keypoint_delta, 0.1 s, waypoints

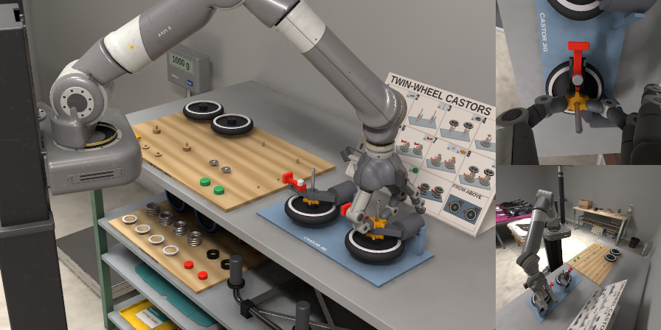R 287 817 1365, 6 100 4, 77 -7 63, 28, tips 0 -29 158, 30 117 164, 0 22 160, -30 110 167. Base. Camera 907, 0 44 90, 100 0 0

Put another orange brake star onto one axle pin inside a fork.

R501498499495501499502500505t500499500i500500500m500501500r500500500 B500500500
